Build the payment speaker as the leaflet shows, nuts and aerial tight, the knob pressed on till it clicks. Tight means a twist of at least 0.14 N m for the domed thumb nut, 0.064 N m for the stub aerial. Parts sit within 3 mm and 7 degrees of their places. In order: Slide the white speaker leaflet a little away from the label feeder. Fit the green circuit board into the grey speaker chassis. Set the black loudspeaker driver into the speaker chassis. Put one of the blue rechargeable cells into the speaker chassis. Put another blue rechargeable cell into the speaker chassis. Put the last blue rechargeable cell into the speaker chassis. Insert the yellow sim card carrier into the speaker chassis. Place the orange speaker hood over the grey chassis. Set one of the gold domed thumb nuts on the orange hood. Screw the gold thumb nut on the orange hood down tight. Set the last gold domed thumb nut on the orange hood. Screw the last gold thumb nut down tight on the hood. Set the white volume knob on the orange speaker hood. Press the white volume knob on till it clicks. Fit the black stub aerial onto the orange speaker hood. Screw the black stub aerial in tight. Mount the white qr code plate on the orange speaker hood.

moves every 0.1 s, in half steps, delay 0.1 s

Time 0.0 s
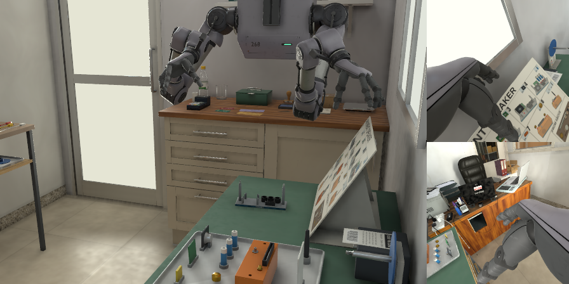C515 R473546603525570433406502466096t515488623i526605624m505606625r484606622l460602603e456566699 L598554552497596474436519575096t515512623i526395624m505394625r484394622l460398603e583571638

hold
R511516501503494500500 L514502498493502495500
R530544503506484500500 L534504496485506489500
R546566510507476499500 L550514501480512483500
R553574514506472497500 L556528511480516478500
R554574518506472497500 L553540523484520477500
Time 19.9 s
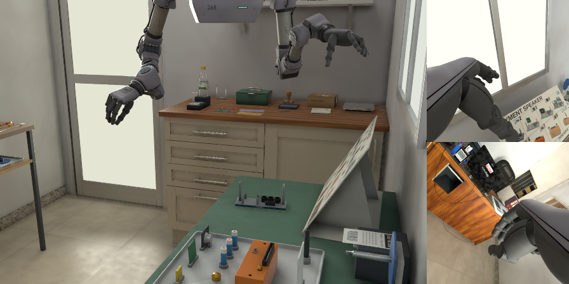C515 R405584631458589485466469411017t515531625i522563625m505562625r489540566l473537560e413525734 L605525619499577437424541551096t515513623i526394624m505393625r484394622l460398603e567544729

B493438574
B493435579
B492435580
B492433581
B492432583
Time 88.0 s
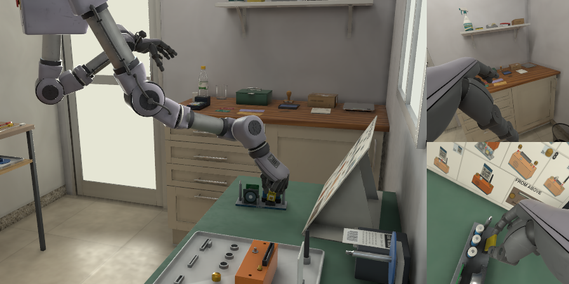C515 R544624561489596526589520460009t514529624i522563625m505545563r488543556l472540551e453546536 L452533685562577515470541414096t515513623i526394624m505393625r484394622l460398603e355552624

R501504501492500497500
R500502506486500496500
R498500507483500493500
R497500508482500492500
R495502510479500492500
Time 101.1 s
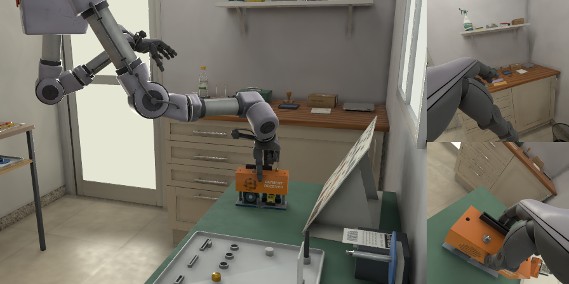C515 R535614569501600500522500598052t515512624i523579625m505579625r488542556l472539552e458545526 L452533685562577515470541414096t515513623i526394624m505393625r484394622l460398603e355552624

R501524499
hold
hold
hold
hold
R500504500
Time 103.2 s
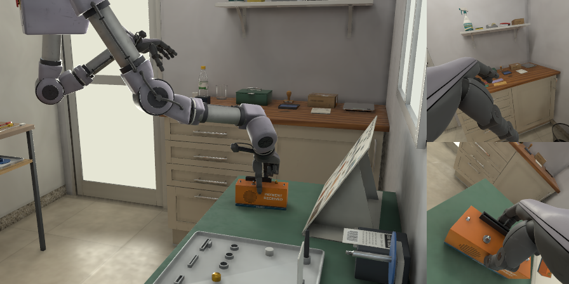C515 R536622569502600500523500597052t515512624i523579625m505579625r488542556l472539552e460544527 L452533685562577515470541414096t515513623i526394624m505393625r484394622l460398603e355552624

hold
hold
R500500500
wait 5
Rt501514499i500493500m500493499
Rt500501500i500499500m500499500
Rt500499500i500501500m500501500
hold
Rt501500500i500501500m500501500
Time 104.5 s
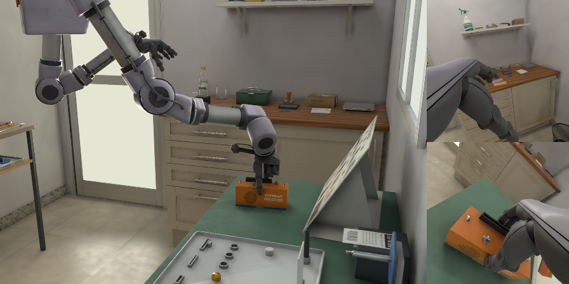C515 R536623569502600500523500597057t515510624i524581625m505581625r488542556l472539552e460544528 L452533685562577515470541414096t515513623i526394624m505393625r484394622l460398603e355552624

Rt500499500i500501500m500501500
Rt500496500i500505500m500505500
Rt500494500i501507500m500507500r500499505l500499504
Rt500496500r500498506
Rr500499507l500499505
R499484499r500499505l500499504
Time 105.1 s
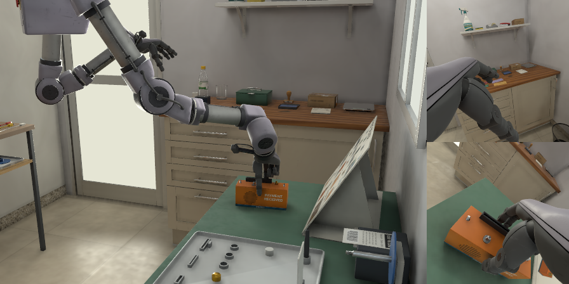C515 R536623569502600500523500597069t515505624i524588625m505588625r489540562l473538556e460544528 L452533685562577515470541414096t515513623i526394624m505393625r484394622l460398603e355552624

R499456499t500501500l500499503
R492442483500500494500t500504500i500496500m500496500r500500502l500500502
R481444452499500484500t500507500i499493500m500493500l500500501
R465464416500498473500t500510500i499490500m500490500
R453484391500498465500t500511500i499489500m500489500
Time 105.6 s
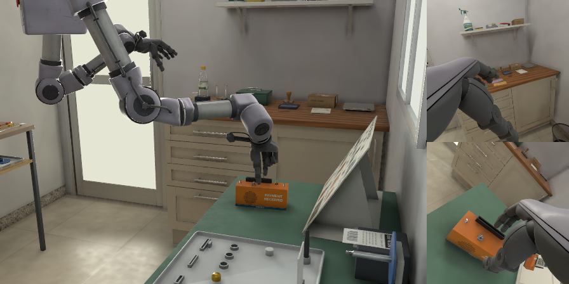C515 R532610559513599500522497597056t515511624i524581625m505582626r489540566l473538559e447550515 L452533685562577515470541414096t515513623i526394624m505393625r484394622l460398603e355552624

R451494380498498464500t500511500i499489500m500489500
R451498380493500468500t500510500i500495500m500495500
R453502379490500474500t500503500i500495500m500495500
R453506379488500481500t500503500
R455506379485500486500t500502499m500497499
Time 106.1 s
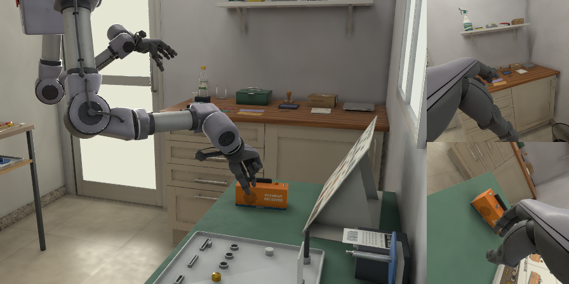C515 R521609527539592494521498598033t515522625i523570625m505570626r489540566l473538559e425547482 L452533685562577515470541414096t515513623i526394624m505393625r484394622l460398603e355552624

R457508380485500492500t501511498i500494499m500494498r500500498l500500499
R457512383486500496500t500501500i500499500m500499500r500500501l500500501
R458514382484500501500t500506499i500497499m500497499r500500499l500500499
R458518382487500506500t499496501i500502500m500502501r500500501l500500501
R460520380490500509500
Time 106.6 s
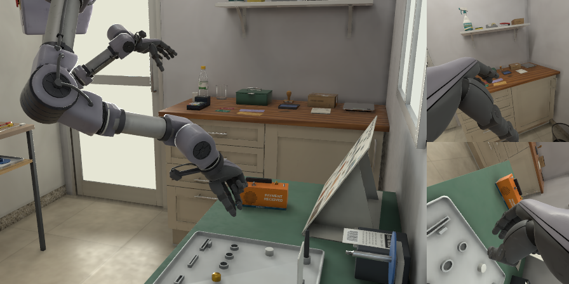C515 R509612494541590482520511597023t515529623i522566625m505566624r489540565l473538559e419529455 L452533685562577515470541414096t515513623i526394624m505393625r484394622l460398603e355552624

R461520382495500512500t500496501
R461522385498498515500m500501500
R468518399501498516500
R476514425501500513500
R484510452501500510500
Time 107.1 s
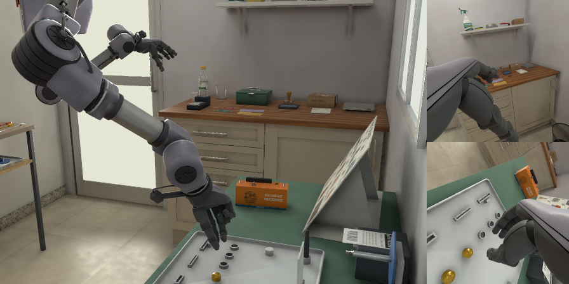C515 R500617466530593480518515597029t515525624i522568625m505569625r489540566l473538560e428510441 L452533684562577515470541414096t515513623i526394624m505393625r484394622l460398603e355552624

R491504481
R499500496
hold
hold
hold
R506520492512502519500
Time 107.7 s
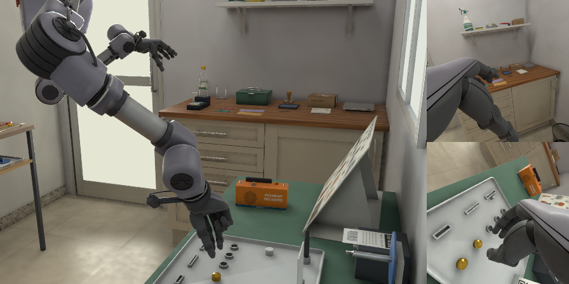C515 R499618463528594480517515597029t515525624i522568625m505569625r489540566l473538560e429509441 L452533685562577515470541414096t515513623i526394624m505393625r484394622l460398603e355552624

R512538486524502535500
R517538492529500538500
R512538495525500534500
R504534499515500519500
R500530503t500502500m500499500
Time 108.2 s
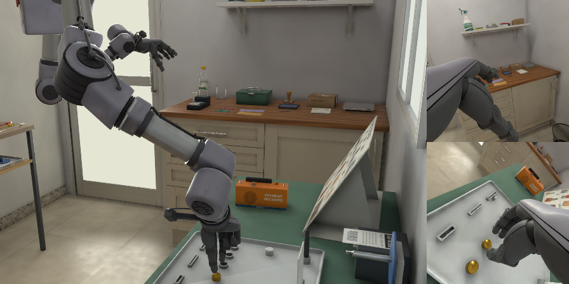C515 R500628461501600499516501599029t515525624i522568625m505569625r489540566l473538560e443526457 L452533685562577515470541414096t515513623i526394624m505393625r484394622l460398603e355552623

R499528499t500506500i500497500m500495500
R500524500
R501514501t500505500i500497500m500495500
Rt500504500i500497500m500495500
Rt500504500i500497500m500495500
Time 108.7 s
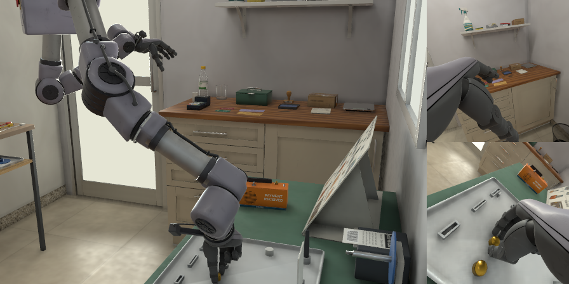C515 R500633462500600500516500599018t515531625i522565625m505563625r489540566l473538560e447530463 L452533685562577515470541414096t515513623i526394624m505393625r484394622l460398603e355552624

Rt500505500i500497500m500495500
Rt500500499i500496501m500501500
Rt500504499i500499500m500498499
R500502500t501510497i500498499m500496498r500500498l500500498
Rt501515496i500496498m500493497r500500497
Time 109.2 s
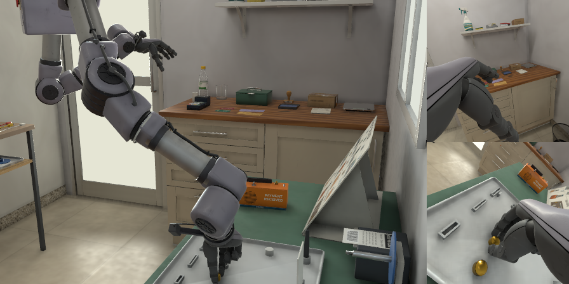C515 R500633462500600500516500599015t515532625i522563626m505561625r489540566l473538560e447530463 L452533685562577515470541414096t515513623i526394624m505393625r484394622l460398603e355552624

Rt501515495i500494498m500493497l500500497
Ri499493498m500492497r500500497
Rr500500497l500500498
R499500501t501513496l500500498
R500500503r500500497l500500498
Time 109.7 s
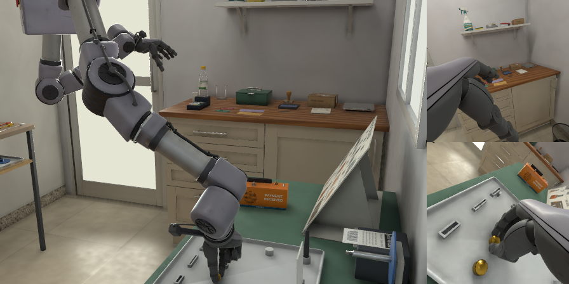C515 R500633462500600500516500599012t515534624i522563625m505560625r489540561l473538556e447530463 L452533685562577515470541414096t515513623i526394624m505393625r484394622l460398603e355552624

hold
Rm500493497r500501497l500501498
hold
hold
R499476501500498500500r500501499l500501498
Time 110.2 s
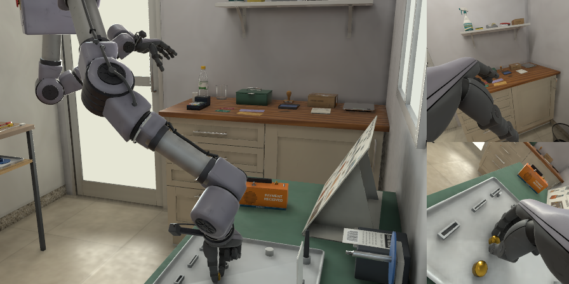C515 R500633462500600500516500599012t515534624i522563625m505560625r488541557l473539553e447530462 L452533685562577515470541414096t515513623i526394624m505393625r484394622l460398603e355552624

R495452510500494500500
R488442535501482501500
R479442567501468504500
R471446588500458503500
R468450593500454503500
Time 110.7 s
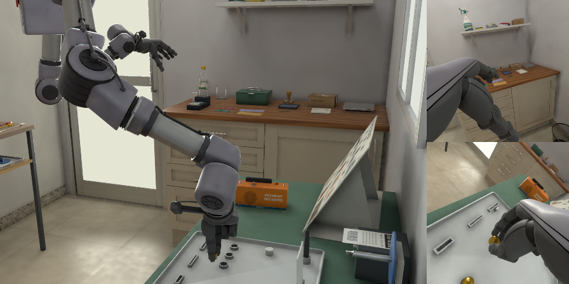C515 R497620472499600499498501600012t515534624i522563625m505560625r488542556l472539551e438521451 L452533685562577515470541414096t515513623i526394624m505393625r484394622l460398603e355552624

R468456593501454504500
R471464588503456503500
R478476571501464501500
R485484549500474503500
R493492528
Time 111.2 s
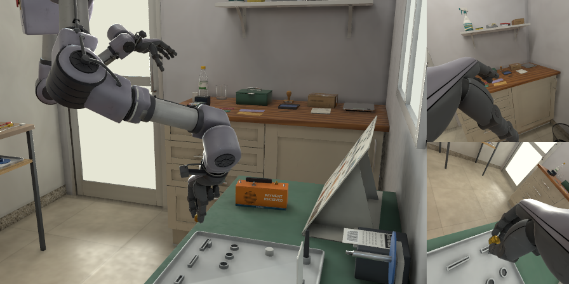C515 R489611494498600498460501592012t515534624i522563625m505560625r488542556l472539551e434526454 L452533685562577515470541414096t515513623i526394624m505393625r484394622l460398603e355552623

R500498508501496501500
hold
R499500499
R500498500 L500498500
R500490500e499488499 L500490500e500490500
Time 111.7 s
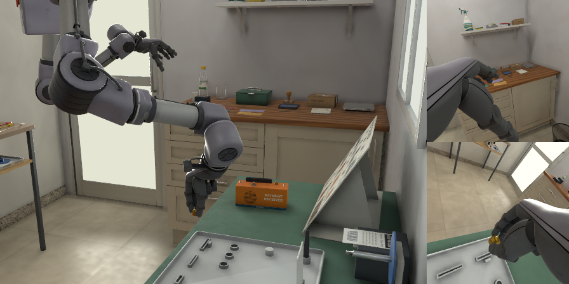C515 R488610496497600498457500590012t515534624i522563625m505560625r488542556l472539551e435527455 L452533685562577515470541414096t515513623i526394624m505393625r484394622l460398603e355552624

R500474500e499472499 L500474500e500474500
R500462500e499462499 L500462500e499462499
R500464500e499462501 L500464500e499460499
R500476500e499476501 L500476500e499472499
hold
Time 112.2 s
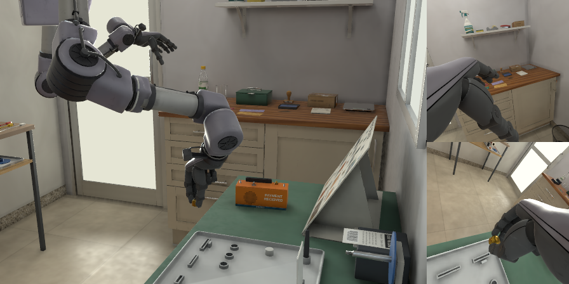C515 R488602496497600498457500590012t515534624i522563625m505560625r488542556l472539551e435519455 L452525685562577515470541414096t515513623i526394624m505393625r484394622l460398603e355544624

hold
hold
hold
hold
B500500502
B502498511
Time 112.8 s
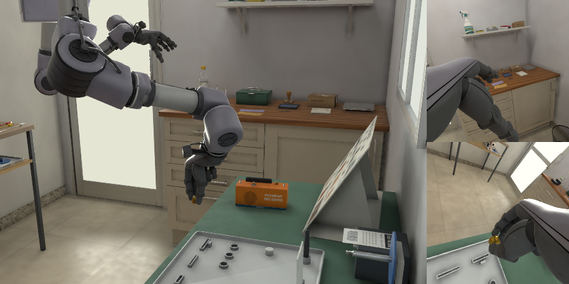C515 R488602496497600498457500590012t515534624i522563625m505560625r488542556l472539551e435519455 L452525685562577515470541414096t515513623i526394624m505393625r484394622l460398603e355544624

B504496524
B506494538
B508492551
B510490560
B511488568
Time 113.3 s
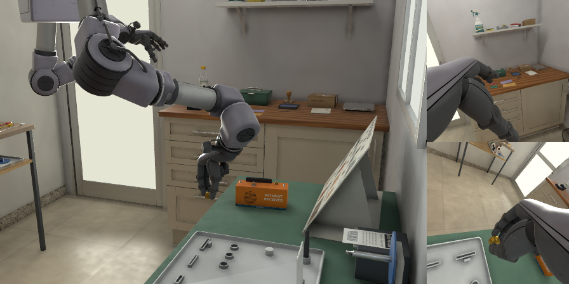C515 R500602509497600498445500584012t515534624i522563625m505560625r488542556l472539551e456519462 L439525691559577523482541411096t515513623i526394624m505393625r484394622l460398603e350544616

B512488572
Rt501513496i499492497r500501499l500501499 B512489572
B512489572
B511489567
B509490558
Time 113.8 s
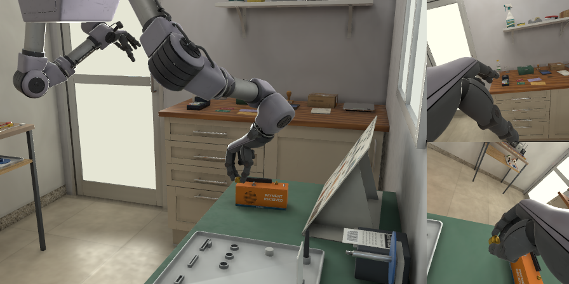C515 R519602539498600497425500566012t515534624i522563625m505560625r488543555l472540551e489519482 L412525697551577538506541409096t515513623i526394624m505393625r484394622l460398603e346544602

B507492547
B506494536
B504497522
hold
hold
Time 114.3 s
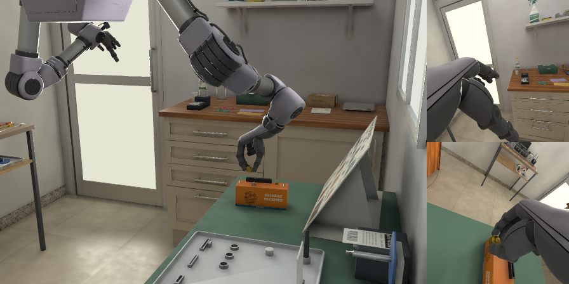C515 R526602556498600497416500555012t515534624i522563625m505560625r488543555l472540551e501519493 L397525698545577545519541411096t515513623i526394624m505393625r484394622l460398603e346544596

hold
hold
hold
R498500504499498499500
R489502526496484490500
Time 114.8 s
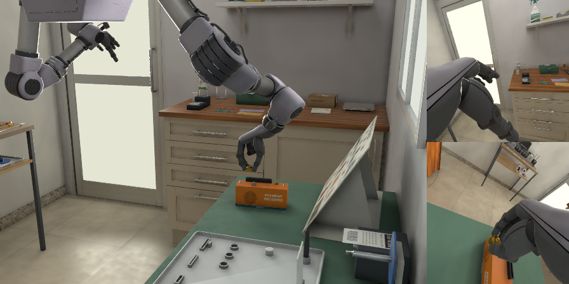C515 R526602556498600496416501554012t515534624i522563625m505560625r488543555l472540551e501519493 L397525698545577545519541411096t515513623i526394624m505393625r484394622l460398603e346544596

R476504554495468480500
R468512578493458471500
R467520583492454467500
R476530560494468478500
R487534528496484490500
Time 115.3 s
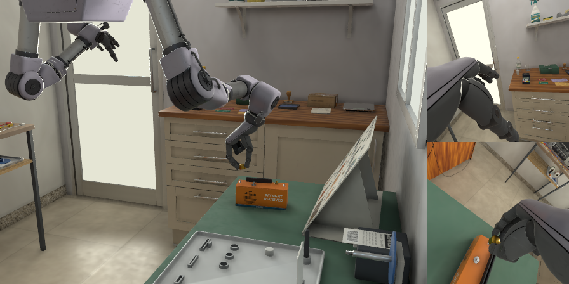C515 R519606573521598495405522524012t515534624i522563625m505560625r488543555l472540551e482539514 L397525698545577545519541411096t515513623i526394624m505393625r484394622l460398603e346544596

R497524506
hold
hold
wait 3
R501500499
hold
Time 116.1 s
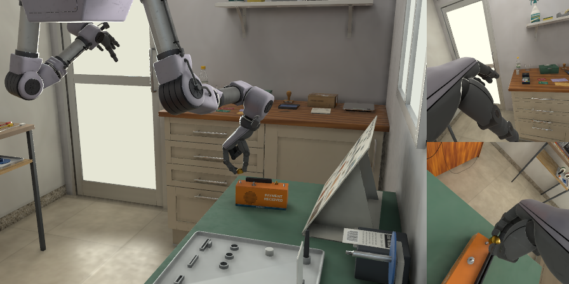C515 R519609573523597495405524522012t515534624i522563625m505560625r488543555l472540551e479541517 L397525698545577545519541411096t515513623i526394624m505393625r484394622l460398603e346544596

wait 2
R501502501
R501506501
R500510500
R499510499
R500512500
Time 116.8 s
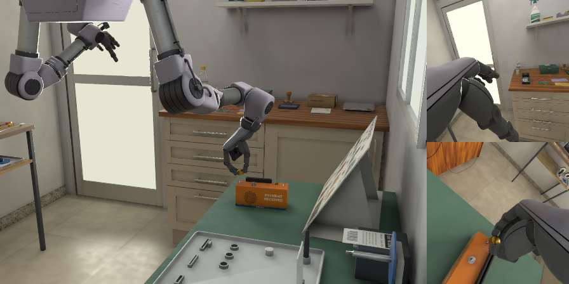C515 R519611573523597495405524522012t515534624i522563625m505560625r488543555l472540551e479541517 L397525698545577545519541411096t515513623i526394624m505393625r484394622l460398603e346544596

R500512500
R500510500
R500510500
R499510501
R499510501
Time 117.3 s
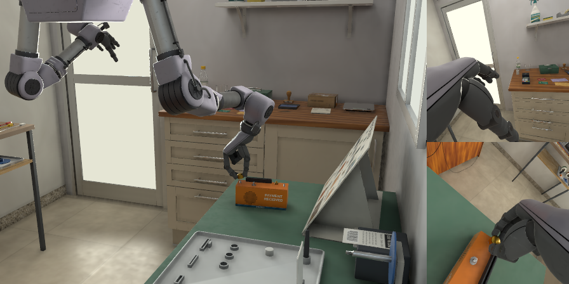C515 R519614573523597495405524522012t515534624i522563625m505560625r488543555l472540551e478541519 L397525698545577545519541411096t515513623i526394624m505393625r484394622l460398603e346544596

R503510500
R504506499
R504502499503500506500
R506502497505500517500
R509502498506500524500
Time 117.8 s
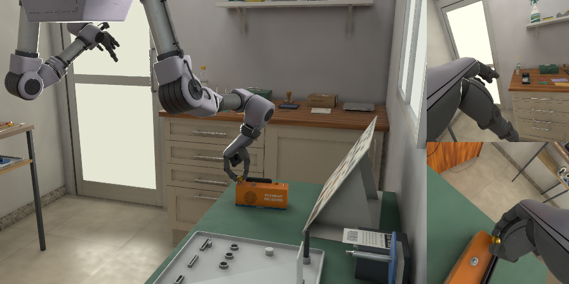C515 R519615573520598496405520522012t515534624i522563625m505559625r488543555l472540551e481541520 L397525698545577545519541411096t515513623i526394624m505393625r484394622l460398603e346544596

R509502498506500527500
R507504499506500524500
R506504500503500516500
R503504500
R503502500501500501500
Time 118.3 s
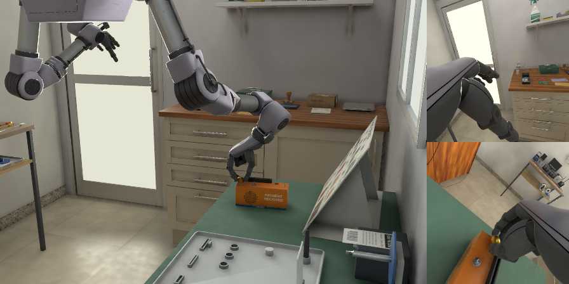C515 R520616573500600500403500522012t515534624i522563625m505559625r488543555l472540551e489539523 L397525698545577545519541411096t515513623i526394624m505393625r484394622l460398603e346544596

hold
hold
R500500500500506500500
R501500499500530500500t502516495i499490497m500492497
R500502497499558499500t502517494i499489497m500491496
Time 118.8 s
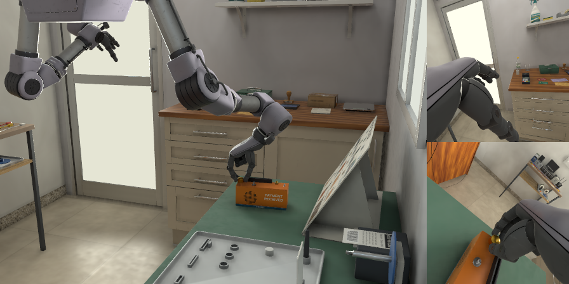C515 R520616573500600500404500527012t515534624i522563625m505559625r488543555l472540551e489538520 L397525698545577545519541411096t515513623i526394624m505393625r484394622l460398603e346544596

R500500497499576499500t502517494
R500500497500588500500
R500502497503592500500
R500502497501590499500
R500500497500584500500
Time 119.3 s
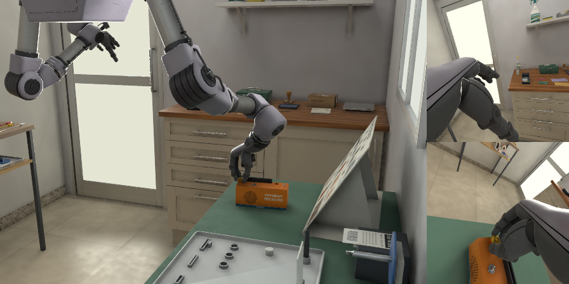C515 R520617573500600500448500585012t515535624i522563625m505559625r488543555l472540551e484532500 L397525698545577545519541411096t515513623i526394624m505393625r484394622l460398603e346544596

R500500497501572499500
R500498497501542499500
Rt502513496i499491497m500493497
R503498500t501505499i500497499m500498499
Rt500499500i500501500m500501500
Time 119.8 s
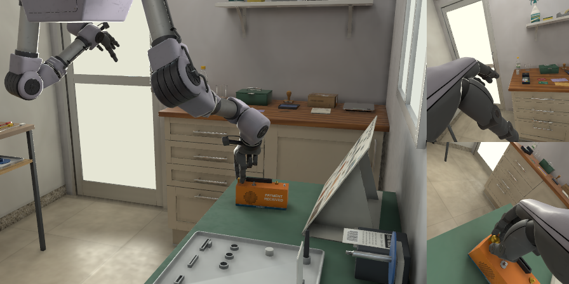C515 R520616572500600500487500599012t515534624i522563625m505559625r488543555l472540551e478531494 L397525698545577545519541411096t515513623i526394624m505393625r484394622l460398603e346544596

R503498500500502500500
Ri500501500m500501500
Rt500500499i500501500m500501500
Rt500497500i500503500m500503500
Rt500493500i500505500m500508500r500499503l500499502
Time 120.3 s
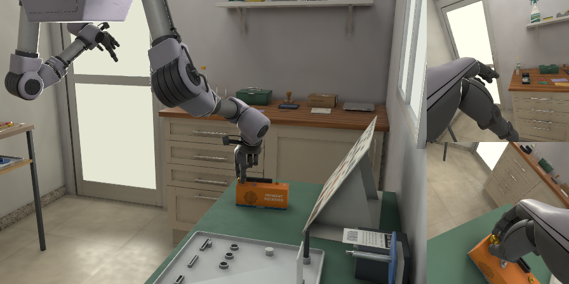C515 R520616572500600500488500599016t515532624i522566625m505561625r488543555l472540551e478531494 L397525698545577545519541411096t515513623i526394624m505393625r484394622l460398603e346544596

Rm500506500r500499505l501498505
Ri500502500r500499506l501497506
Ri500499500m500501500r500499506l500498505
R500492500i500498500r500499505l500500504
R497482500r500499504
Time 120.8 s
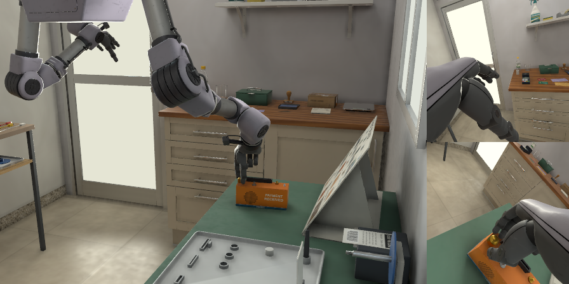C515 R520616572500600500488500599028t515526624i522569625m505568625r489541563l473537557e478531494 L397525698545577545519541411096t515513623i526394624m505393625r484394622l460398603e346544596

R499480499r500499502
R500486500l500500501
R501492501
hold
hold
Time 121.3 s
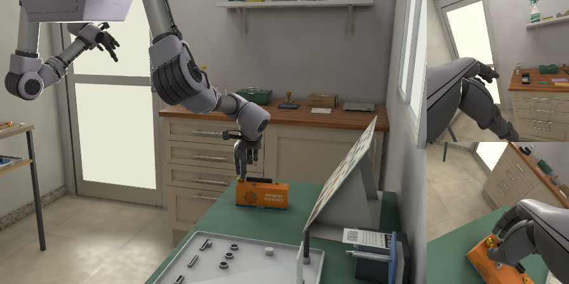C515 R520612572500600500488500599027t515526624i522568625m505568625r489540566l473538560e479529492 L397525698545577545519541411096t515513623i526394624m505393625r484394622l460398603e346544596

hold
R497502500500466500500t500503500i500497500m500497500
R494502500500430500500t500506500i500495500m500495500
R500498503500410500500t500504500i500495500
R500498500500398500500t500504500i500495500m500495500
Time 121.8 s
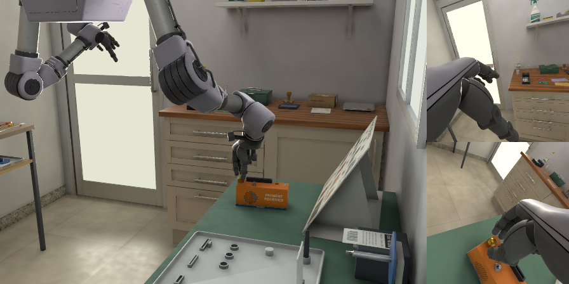C515 R520613572501600499456501590020t515530624i522565625m505564625r489540566l473538560e486531498 L397525698545577545519541411096t515513623i526394624m505393625r484394622l460398603e346544596

R501498501501396501500t500503500i500495500m500495500
R501500501500398503500t500503500
R501502501499404501500t500499500i500499500m500499500
R500504503499418501500t500505499i500497499m500498499l500500499
R499510501499452501500t500501500i500499500m500499500l500499500
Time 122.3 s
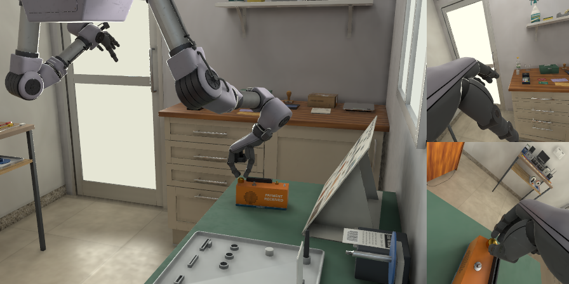C515 R520613572500600501402500519012t515532624i522559625m505559625r489540566l473538560e489538522 L397525698545577545519541411096t515513623i526394624m505393625r484394622l460398603e346544596

R497514500497488500500
R497512497497526500500t501507498i500496499m500496499r500500499l500500499
R500508497499558499500r500500497l500500498
R499506496499574499500t500505498i500497499m500498500l500500498
R499508496500582500500t500504499r500500497l500500498
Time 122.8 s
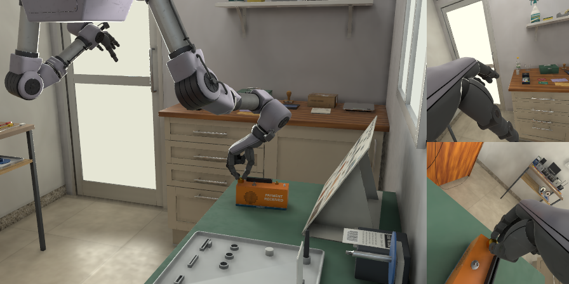C515 R520614572500600500406500533005t516537623i521556625m505557624r489540564l473537558e489537515 L397525698545577545519541411096t515513623i526394624m505393625r484394622l460398603e346544596

R499508496500588500500t500504499r500501498
R499508496500592500500t501505499i500498499m500497499r500501498l500501498
R499508496500598500500
R499508496500604500500t501507498i500497499m500496499r500501498l500501498
R496508496500606500500
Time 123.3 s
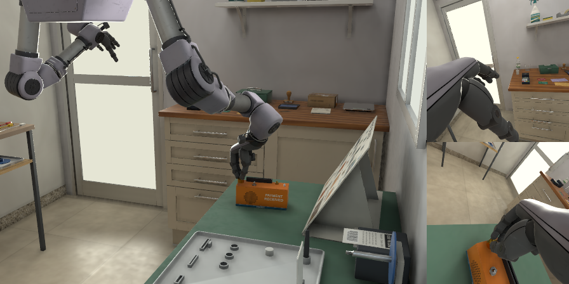C515 R520614573500600500464500593003t516538623i521556624m505557624r488541561l473538555e481531495 L397525698545577545519541411096t515513623i526394624m505393625r484394622l460398603e346544596

R496508496500606500500t501508497i500495499m500494499r500501498l500501498
R494508497500606500500t501509496i500495498m500494498r500500498
R496508498500602500500r500501498l500501498
R496508498499600501500t500507497i500496498m500495498r500501498l500501498
R494508500499598501500t501508497
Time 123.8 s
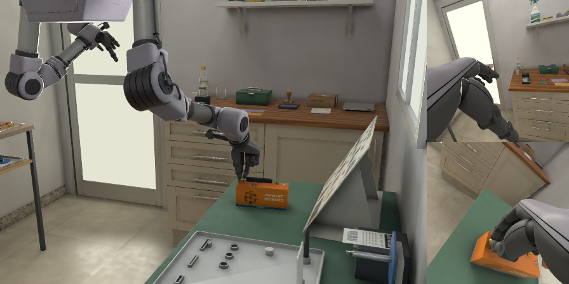C515 R520614573500600500556500583002t516539622i521556624m505557624r488543558l472539552e455536497 L397525698545577545519541411096t515513623i526394624m505393625r484394622l460398603e346544596

R494508500499600499500t501510497i500495498m500494498r500500499
R494508500499602499500t501511496i500494498
R494508500500602500500t501506498i500497499m500496498
R496508501500598500500t501500500i500500501m500498499r500499501l500500501
R496508501500592500500r500499503l500499502
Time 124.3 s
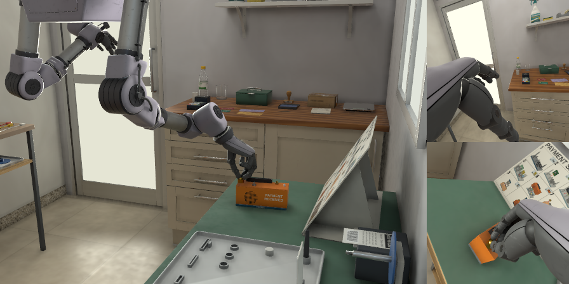C515 R520614573500600500600500505002t515539622i521555624m505557624r488543556l472540551e442542516 L397525698545577545519541411096t515513623i526394624m505393625r484394622l460398603e346544596

R496508501500588500500r500499503l500499503
R497508500500584503500
R497508500500576503500i500501500r500499501
R496508501499554501500
R494508500499526501500
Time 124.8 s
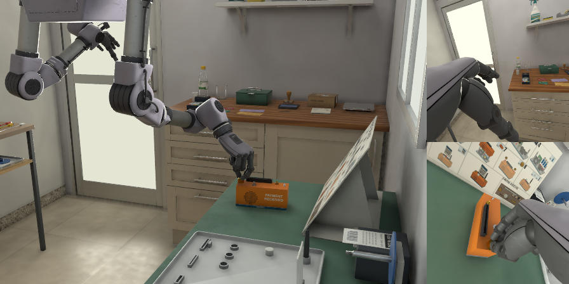C515 R520614573500600500576500435002t515539622i521554624m505558624r488541560l473539554e447545532 L397525698545577545519541411096t515513623i526394624m505393625r484394622l460398603e346544596

hold
Rt500502500
Rt500501500
R496500501m500498500r500500501l500499501
R497492500t500498501i500503501m500500501r500500503l500499503
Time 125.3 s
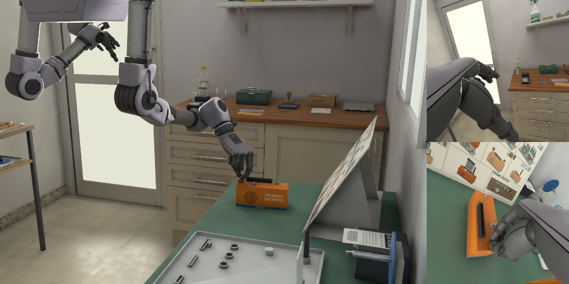C515 R520614573500600499572500430002t516539623i521555624m505558625r489541560l473539555e447546533 L397525698545577545519541411096t515513623i526394624m505393625r484394622l460398603e346544596

R499488501501482501500t500495502i500505501m500502501r500499505l500499504
R501492501500452500500t500494502r500499505l500499504
R500498500501430499500i500503500
R499500499501422499500t499500500i500499500m500499500l500500501
R499500499501416499500i500499500
